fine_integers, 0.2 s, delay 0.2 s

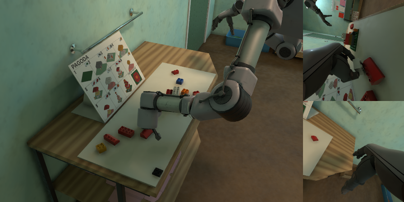R 401 -303 993, 1 -10 -100, 100 1 1, 96, tips 15 -12 123, 26 105 124, 5 106 125, -16 106 122, -40 102 103. L 365 404 813, 63 -8 -77, -2 99 -12, 15, tips 14 -25 124, 22 -66 125, 5 -44 71, -11 -40 63, -27 -38 57. Base. Camera -239 1089 1583, 52 -62 -59, -77 -64 0
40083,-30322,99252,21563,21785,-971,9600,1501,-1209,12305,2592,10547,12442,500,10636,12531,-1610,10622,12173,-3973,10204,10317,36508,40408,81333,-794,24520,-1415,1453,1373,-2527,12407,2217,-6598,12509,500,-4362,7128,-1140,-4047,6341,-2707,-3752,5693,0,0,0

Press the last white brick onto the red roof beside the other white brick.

40085,-30319,99254,21563,21785,-970,9600,1499,-1201,12307,2592,10539,12445,500,10631,12533,-1610,10615,12175,-3972,10200,10320,36515,40411,81734,-849,24516,-1397,30,1660,-3823,12109,2123,-5427,12151,500,-4366,6728,-1142,-4049,5942,-2709,-3754,5415,1,5,1
